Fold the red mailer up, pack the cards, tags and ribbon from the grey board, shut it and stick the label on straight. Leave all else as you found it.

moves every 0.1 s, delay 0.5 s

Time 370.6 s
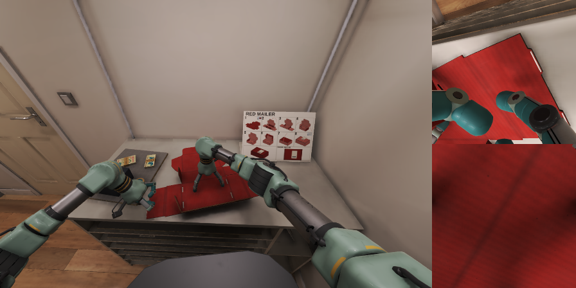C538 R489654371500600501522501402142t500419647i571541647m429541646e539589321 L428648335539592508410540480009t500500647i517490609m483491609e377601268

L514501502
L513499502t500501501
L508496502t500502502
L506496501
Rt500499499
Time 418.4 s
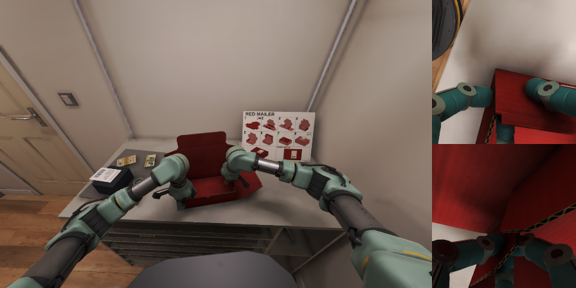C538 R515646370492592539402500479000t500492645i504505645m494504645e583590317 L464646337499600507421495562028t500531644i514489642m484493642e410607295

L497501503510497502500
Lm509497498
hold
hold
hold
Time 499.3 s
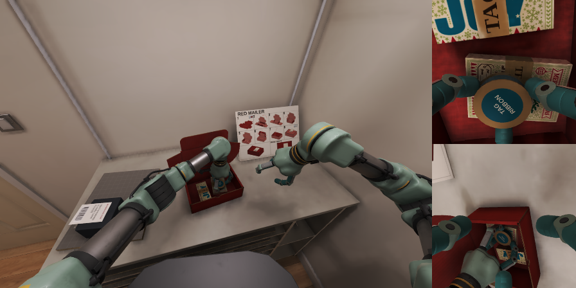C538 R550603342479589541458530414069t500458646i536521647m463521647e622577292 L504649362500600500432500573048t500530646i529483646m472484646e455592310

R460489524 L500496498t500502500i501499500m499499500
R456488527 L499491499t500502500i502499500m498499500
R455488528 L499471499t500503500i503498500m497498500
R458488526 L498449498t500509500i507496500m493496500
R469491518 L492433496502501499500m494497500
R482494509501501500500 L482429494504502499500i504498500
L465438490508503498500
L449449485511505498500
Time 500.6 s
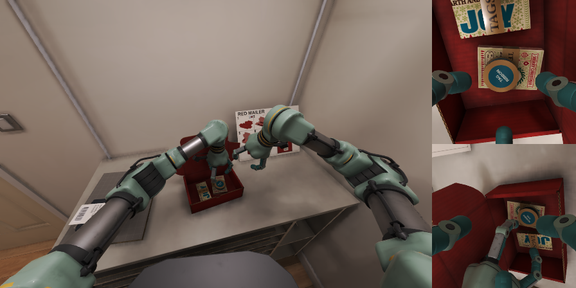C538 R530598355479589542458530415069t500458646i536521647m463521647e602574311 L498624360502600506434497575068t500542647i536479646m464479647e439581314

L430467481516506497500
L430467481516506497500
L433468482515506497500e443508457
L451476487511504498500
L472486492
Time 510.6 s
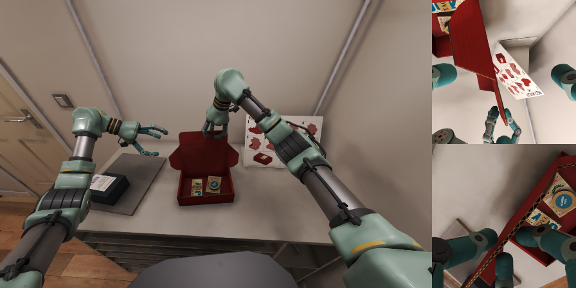C538 R495587380476595522507524403019t500485647i518511646m486509647e556565327 L437592376580556522460522589097t500557646i549472647m451472647e400590298

R501500497505500501500t500499499i495497500e498511499
R502502489510500501500i495496500
R502504479518500501500i495496499
R503509472527500502500i494495499
R503515470534500502500i495495499
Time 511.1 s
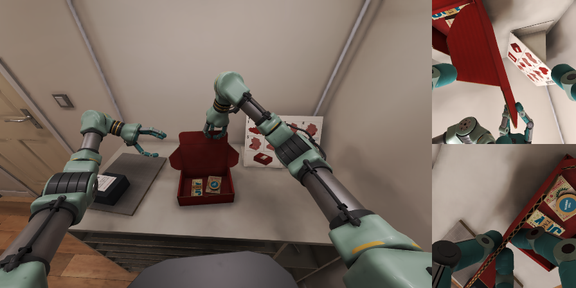C538 R495587380476593526507528404009t500490648i513509647m490507647e557567327 L437598378586550510478519596097t500557646i549472647m451472647e406581305

R503520472539500503500t500506498i495495497m505497498e520572473
R503523476541500504500t500513493i489492491m513493492e521573467
R502525481541500504500t500520490i484488486m520489487e523569463
R501525486541500503500t500520489i484488486m520490486
R501527491539500503500i485489488
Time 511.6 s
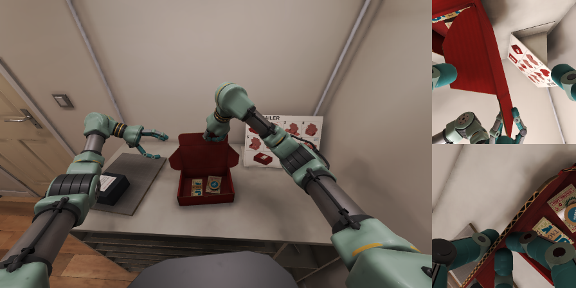C538 R495589375475585545506548413007t500486648i507506647m490506647e563575325 L438599378586550510478519596097t500557646i549472647m451472647e407583305

R501527496538499502500
R501528500537499502500
R501528502537499501500
R500528503537500502500
R500524501530499501500
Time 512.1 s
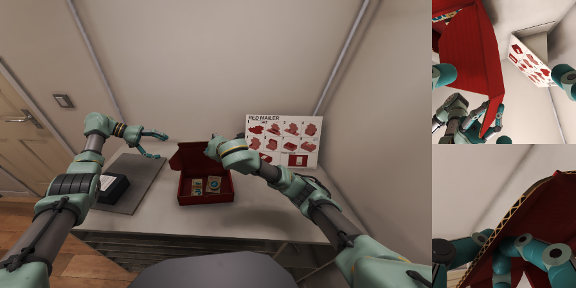C538 R496596369472547584503587451001t500486647i502502643m492502644e572600314 L438599379586550510478518596097t500557646i549472647m451472647e407583306

hold
R500511499508499499500m518493488
hold
hold
hold
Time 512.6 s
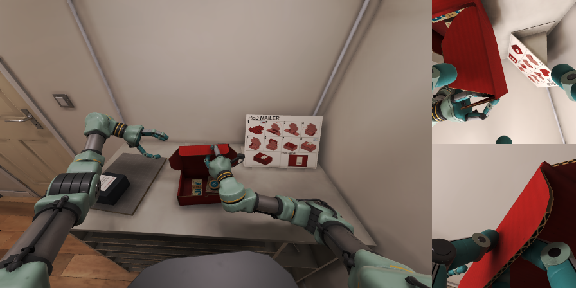C538 R496602370472499596498600501000t500487647i503501643m493501644e581614301 L438599379586550510478519596097t500557646i549472647m451472647e407582306

R501503499494500499500t500514493i488494492m513495492
R501498498488500499500t500504498i496498498m504498498
R501492497481500498500t500499500i501500500m499500500
R501486497475500497500t500498500i502501500m498501500
R501481498470500497500t500498499i503502499m497502499
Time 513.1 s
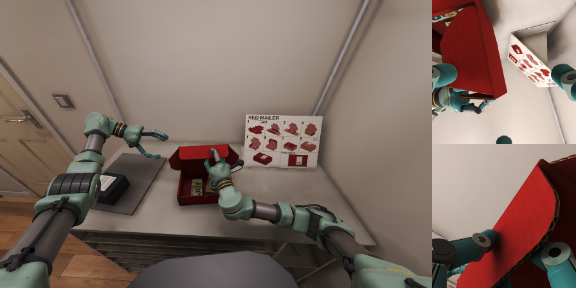C538 R496604369471487595498599514000t500487647i503501644m493501644e581617298 L438599379586550510478519596097t500557646i549472647m451472647e406583306

R500477499466500497500t500498499i504503500m497503500
R499474501464499497500t500490498i514509501m489509501
R499473503463499497500t500480498i522514502m482513502
R499473497469498497500t500474499i527516502m476516502
R500475486t500474500i528517502m474516501
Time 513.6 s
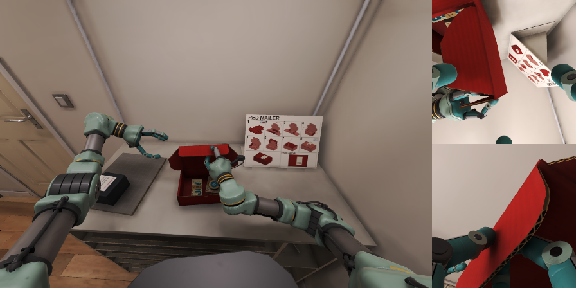C538 R496602369471506596500600494006t500482648i505502644m491502645e581615300 L438599379586550510478519596097t500557646i549472647m451472647e407583306

R501477476t500479501i525515501m476515501
R503479470e487497504
R509480474495500502500t500494500m491506500e495495504
R518482482490499506500e508492503
R528484492485498510500e525487503
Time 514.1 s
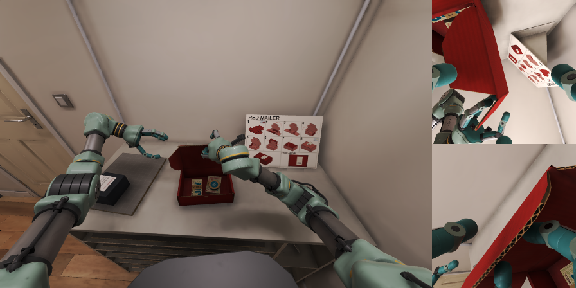C538 R496594369472549583503587450055t500459646i528516646m471516647e570606310 L438599379586550510478519596097t500557646i549472647m451472647e407583305

R535487499481497513500e537486500
R539488503479496515500e542486497
R540489505479496516500e541487494
R540489507479496516500e538489492
R539491509479496516500e535491491
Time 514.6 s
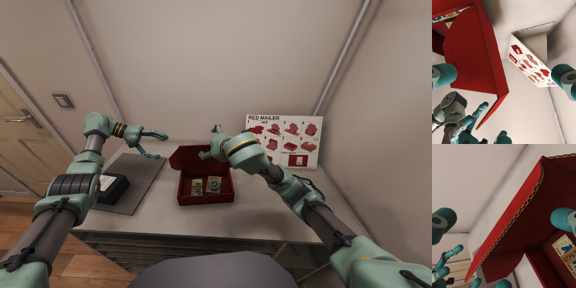C538 R499587360469556577502581441097t500443647i549528647m451528647e567602314 L438599379586550510478519596097t500557646i549472647m451472647e407583305

R538493513479496516500e527493492
R536497517479496515500e520496493
R534501522480496514500
R531505526481496513500
R529508528483496513500
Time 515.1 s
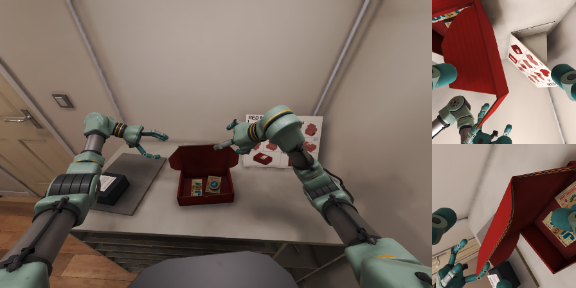C538 R513583361453567557491561421097t500443647i549528647m451528647e582596312 L438599379586550510478519596097t500557646i549472647m451472647e406583305

R527510529484497512500
R526512529484497512500
R524514529483497513500
R517518527481497514500
R509523523480497515500e477488517
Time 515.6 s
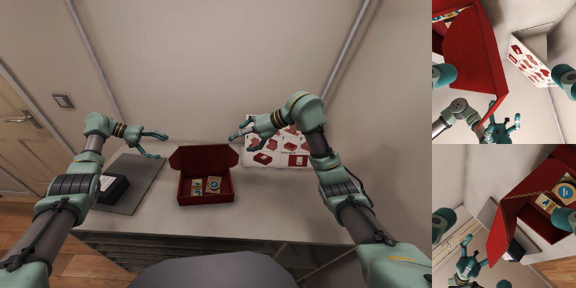C538 R526583369437569534486533407097t500443647i549528647m451528647e591594310 L438599379586550510478519596097t500557646i549472647m451472647e406583305

R500528518479497515500e470490518
R494531514479496515500
R492526509483497512500
R494516504489498507500
hold
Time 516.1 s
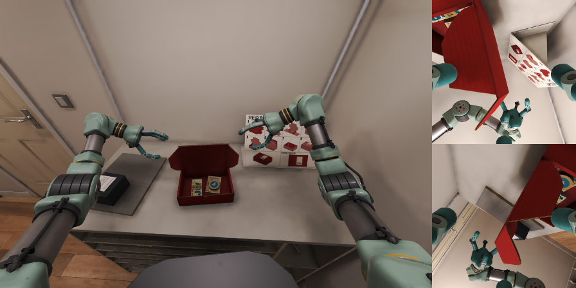C538 R535589380423563515487507401097t500443647i549528647m451528647e590590312 L438599379586550510478519596097t500557646i549472647m451472647e406583305

hold
R500499497
hold
R496499497 L504498497
R484499493503500500500 L517498495503500500500
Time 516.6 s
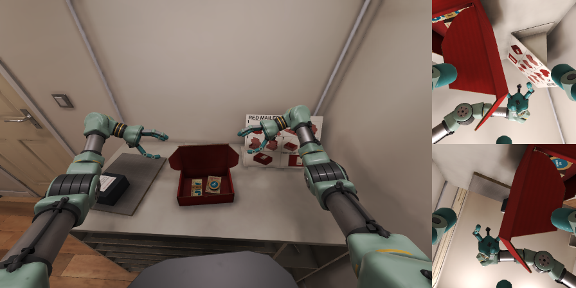C538 R533599385413550497493482402097t500443647i549528647m451528647e581586317 L438599378586550510478519596097t500557646i549472647m451472647e406583305

R472498489505500501500 L530498492505501501500
R467498489504499501500 L535499492504501500500
R470498492502498501500 L532498495502502500500
R473498495499497501500 L528498498499503499500
R474499497498496501500 L525499500498504499500
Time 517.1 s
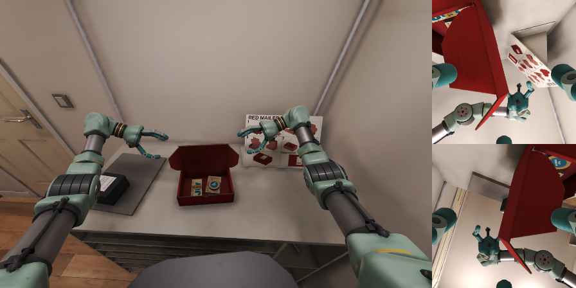C538 R533599385414550497493481402097t500443647i549528647m451528647e580586318 L439599378586550510478518596097t500557646i549472647m451472647e406583305

R475499498497496501500 L525499501498505498500
R475499497498495501500 L524500501497505498500
R475499497497495501500 L526499501497505498500i499499500
R477499494499494501500 L524499498499506498500
R484499485506492503500 L519499488507507498500
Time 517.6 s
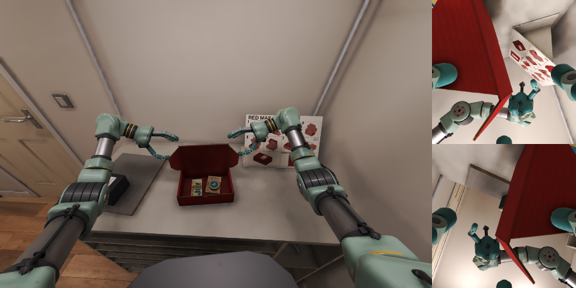C538 R521599383413549497495485401097t500443647i549528647m451528647e576591317 L451599377586550510480515597097t500557646i549472647m451472647e410590304

R492500474514491505500i498499500 L512500476515509498500i497500500
R497503464520489505500 L508502465521511499500
R499505459524489504500 L507504460524512500500i497501500
R500508458525488502500i498499500 L507508458525512502500
R500512459526488501500 L507512459526512503500e501539475
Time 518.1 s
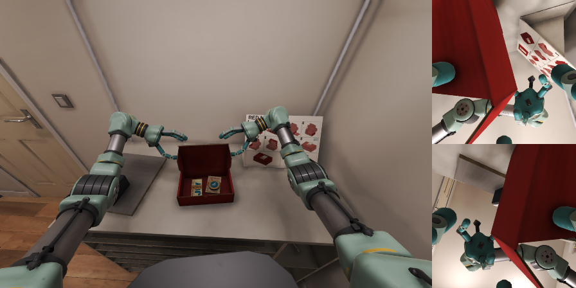C538 R512599382413548489502481402099t500443647i551529647m451528647e569589319 L460600378588548502488519597098t500557646i551471647m451472647e416587307

R500515461526487500500 L507515461525512504500i498500500e504537475
R499516465524489499500i498500501 L506516465523511505500e506532478
R499512475517492499500 L505512475516508504500
Rm500501499
Ri499501501
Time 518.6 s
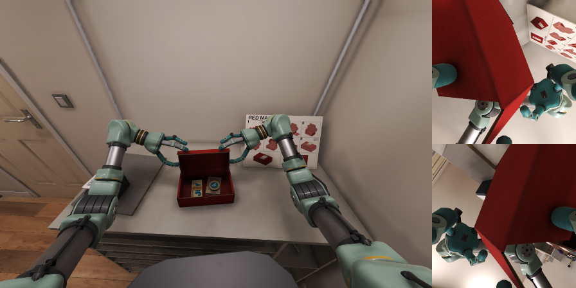C538 R510602368413548489518510402098t500443647i550528646m451528647e573601313 L463601365588548502503490599096t500557646i549472646m451472647e414601300

L501500498i500499501
Ri499501500
hold
R500500497501500500500t500503500i501500500m504498501 L501500497501500500500t500497500i499501500m503501500
R500505488509498498500t500505500i501500500m505497501 L502505488509502502500t500495500i500501500m504502500
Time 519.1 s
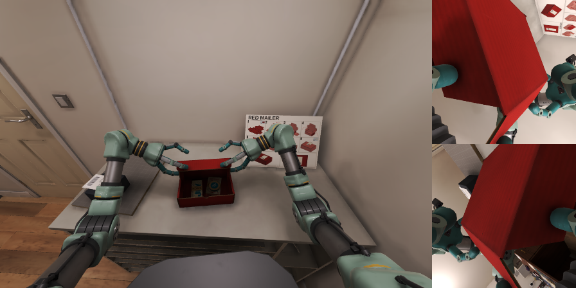C538 R510607358415552492529534411097t500443647i549528647m451528647e574612305 L465607355585552504515467593096t500557646i548472646m451472647e415612292

R500512478518495496500e496520483 L504511478517504506500
R499519473521489489500t500503500m504498500e497515487 L506519473519510514500m504502500
R496522474518484482500m504498500e499503498 L508522474515516521500t500497500m504502500
R495525478514484477500t500502500m504498500e501493506 L508525479510516526500t500501500i499500500m501500500
R496527483511488476500t500499500m501501500e501494506 L507527484507512525500t500495500i490505500m507504499
R501526487506500484500t500506500i491496500m508496499e500507493 L501526487504499516500t500495500e493505491
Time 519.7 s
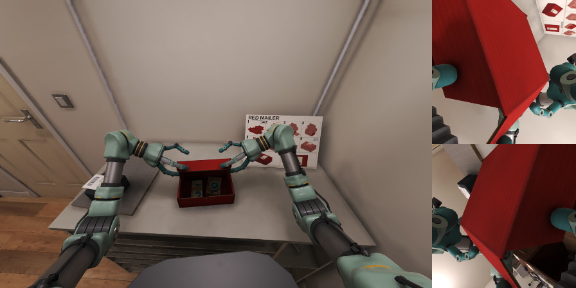C538 R510607357415552492530536412095t500445647i549528647m452528647e575613304 L465607354585552505516465592094t500554646i548472646m452473647e415613291

R506523490502512495500 L496523489502488505500t500494500i490505500m508504499
R510520492501515508500t500506499i491495500m508496499 L492520491502485493500t500494500i491504500m509503500
R510518495502513516500t500507499i492496499m508496499 L492519493504487484500t500501500i498500500m499498501
R508516498504513518500t500499500i498499500m498502501 L493517496506487482500m498496501
R505515500504515515500t500497501m496503501 L496515499506485486500t500503500i501498500m497496500
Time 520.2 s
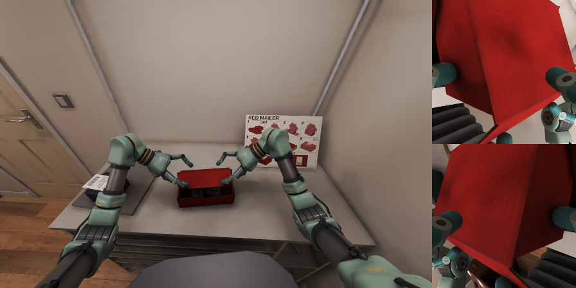C538 R509617349431572493554545429091t500449647i550529647m456525647e575616301 L467617345569572504542455579089t500551646i549473646m456475647e414616288

R500512502503520503500t500495501m496503501e472525471 L500511502504480498500m498497500e533525477
R495508503502523490500t500498500m498502500e476513486 L505507504500477510500e527514491
R491505504499524482500m499501500e481503501 L508506505496477517500i503497501
R490505506496522481500i504504501e488495512 L508505507493478518500m501501500
R491504507492519483500i504506501m501499500e493488520 L508504509490481516500i505494502m501502500
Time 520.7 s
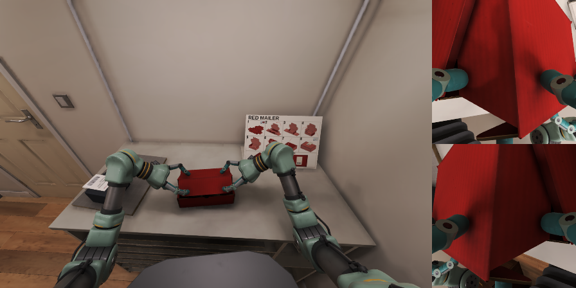C538 R512625347426567506540550423074t500456646i540523646m461522646e573627289 L465625343572567517527450582077t500547647i540477646m459477647e416627276

R491503507490515484500i505507501m501498500 L507504509488485514500i505493502m501503500
R491504506489507482500i506508502m502497500 L508504508486492515500i506492502
R490505504488499479500t500501500m502496500 L509505506484500518500t500499500m501504500e475460542
R490506502488494477500i505508501e514455549 L509506504484506521500i506492501m501505500e473453546
R491507500490493476500t500502500i505508501m501496500e512452547 L509507502486508522500e475449544
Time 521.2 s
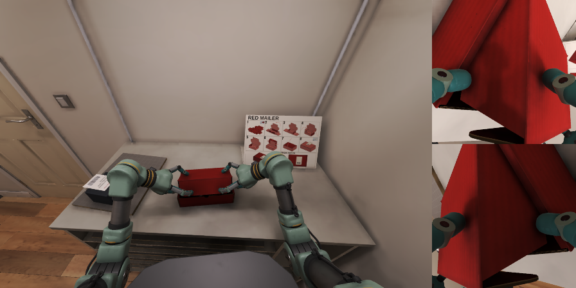C538 R511629349437573527521550416079t500452647i538520646m456527647e565633284 L466628345558573536508451587079t500548647i539480646m457473647e425633273

R494506499493495482500t500503500i504508500m500495500e509462534 L505507500490506517500i504493500m501506500e485462531
R498504498495497489500
Rt500503501m501494500 Lt500497501i498501500m503505500
Rm501494500 Lt500494500i492506499m508506499
Rt500504500i497498500m504496499 Li491507499
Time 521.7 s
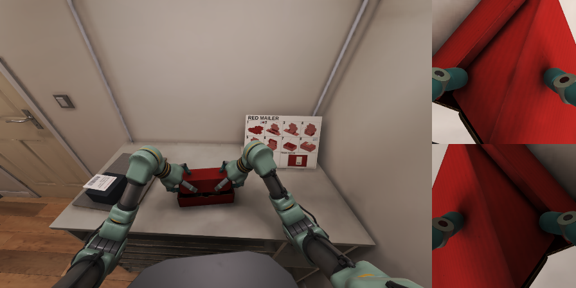C538 R508630351460589521525532409081t500450646i541522647m459526647e567622298 L468630348536589527509468594081t500549646i541477647m458473647e418621286

Rt500507499i492493499m508495499 Lm508505499
R499502499499500500500t500506499
Li495503499
Lm506506499
Ri495496500 Lt500496500i497503499m504506499
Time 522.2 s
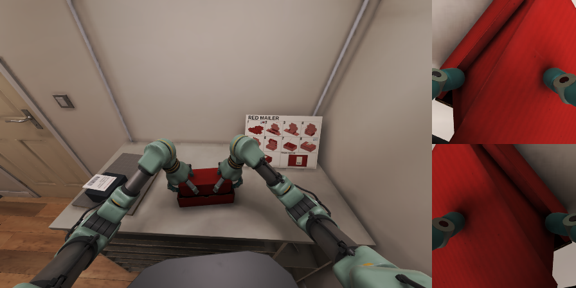C538 R507631351474596514533523408083t500451647i543527647m457526647e570612307 L469631347523596518518477596082t500549647i542475647m458474647e414611293

R501501497498498499500t500503500i498498500m503497500 L499500497498501501500t500498500i498501500m502503500
R504501493497496498500t500501500i501500500m500499500 L497500492497504502500t500499500i499500500m500501500
R507501489496494496500t500499500i502501500m498501500e512488506 L495501488496506504500t500501500i501499500m499499500
R510502488496492495500t500498500i504503500m498501500e515485507 L492502487495508505500t500502500i502498500m498499500
R512503489496492494500t500498500i505504500m498501500e515485507 L490503487494508505500t500502500i504497500m498499500e486486505
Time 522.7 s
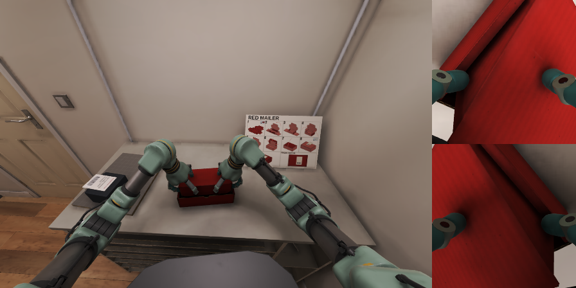C538 R507632350474596514533523408079t500452646i540524646m459526647e570612306 L469632347524595518518477596077t500548646i539477647m460474647e414612293

R512505490496492494500t500495500i508506500m494503500 L490504488495508505500t500505500i510494500m494497500e485486504
R512506491496493495500t500491500i509505500m492503500 L490505489495507504500t500509500i514492500m491497500e487488503
R510506491497494496500t500492500 L491506490496506504500t500508500i510494500
R508507492498496497500t500495500i505502500 L492507491t500506500
R506508494t500498501m498500500 L495508493m498500500
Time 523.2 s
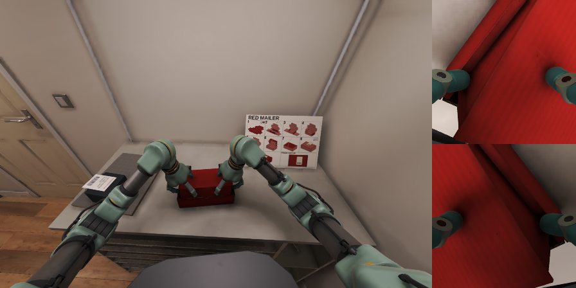C538 R509632348476597511538519410083t500448646i540523646m457527647e573609307 L468632344522597515524480595081t500552646i539478647m458472647e412610293

R504508495t500501501 L497508494
R502507497t500503501 L499507496t500498501
R502505498t500505501 L500505497t500496501
R501503498t500506501 L500503498t500495501
Rt500506500 Lt500494501
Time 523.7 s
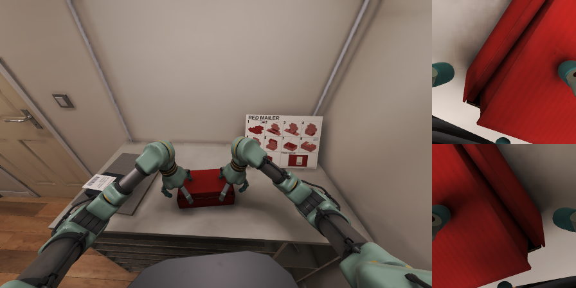C538 R513634344481598505548513413105t500436646i550530646m450530647e578607308 L465634340517598507533487593105t500564646i552470647m450470647e407606293

Rt500507500 Lt500494500
Rt500507500 Lt500493500
Rt500506500 Lt500493500
R500498499t500506500i497498500m502499499 L500497499t500493500i497502500m502502500
R500484499t500512500i489494500m509494499 L499476500498496501500t500488500i490506500m509506500
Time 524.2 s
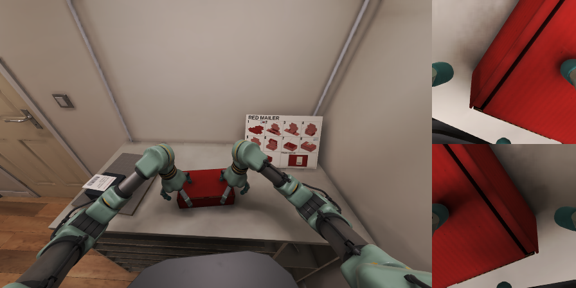C538 R514637343482598504549513414106t500436647i551530646m449530647e578609306 L464637339517598507534488593107t500565647i552470647m449470647e407608291

R499468500498502500500t500512500i489493500m510494500 L498451502497491503500t500488500i490506500m510506500
R496458505494511501500t500509500i489494500m511494500 L494438507493478506500t500492500i490506500m510506500
R493459510489522502500t500505500i490494500m511494500 L490440511488467509500t500495500i490506500m510506500
R491468514484531503500t500503500i490494500m510494500e492463523 L486452515484457509500t500496500i490506500m510506500e499422532
R489476517481535503500t500511500i490494500m510494500e488470519 L484460518482453508500t500492500i490506500m511506500e504433525
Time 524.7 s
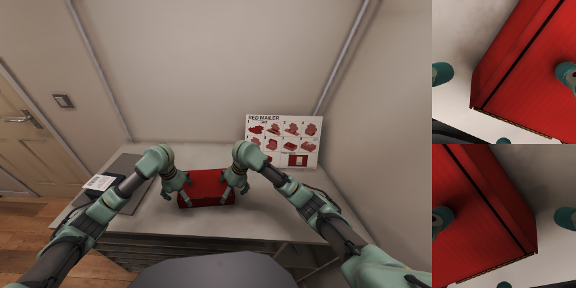C538 R514637343482598504548513413101t500441646i550529646m450529647e578609306 L464637339517598507534488593101t500559646i551471647m450470647e407608291

R488483517479537504500t500512500i490494500m510494500e486477515 L483468519481451503500t500488500i491505500m509505500
R488486518479538504500t500512500i490494500m510494500e486480513 L483474519481451498500t500488500i495503500m505503500
R488487518479538504500t500512500i490494500m510494500e486483511 L482481518482451493500t500496500i498501499m502501499
R488487518480538504500t500512500i496498500m504498500 L481487518482452489500t500493498i488507496m513507496
R488488517480538503500t500510500i496498500m504498500 L481493517482454484500t500498500i498501500m501501500
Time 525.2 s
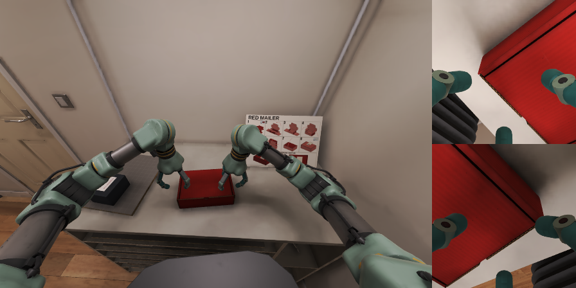C538 R512624346480598497527502404068t500454646i534520646m465520646e579595314 L460617343507600498498502600069t500546646i535480647m465480647e402582303

R488489517480538503500t500505500i497499500m503498500 L481498516483455480500t500493499i493504498m507504498
R488489517480538503500t500502499i495497499m505497499 L482503515484456477500t500485496i485509494m515509494
R489489517480538504500t500508497i487492495m513492495 L482506514485457477500t500500501i503498501m496498501
R489488517480538504500t500502499i498498499m502499499 L486505511489468482500
R489488517479538504500t500499501i503501501m498501501
